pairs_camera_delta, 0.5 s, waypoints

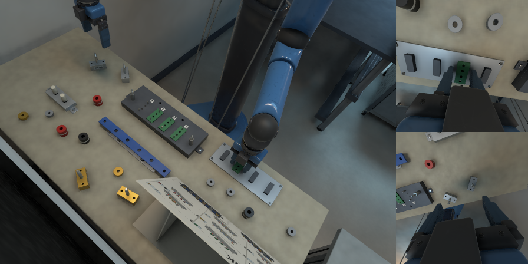R -345 -328 877, -13 53 84, -72 -63 29, 94. L 141 107 860, -13 53 84, -78 -58 25, 41. Base. Camera 1588, 13 -53 -84

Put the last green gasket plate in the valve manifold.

R: position x=+7 y=+4 z=+4 rotation rx=+0.7 ry=-2.6 rz=-4.2 grip=-40 | L: position x=+1 y=-5 z=-9 grip=-24 | base forward=+0 left=+0 turn_left=+0.0
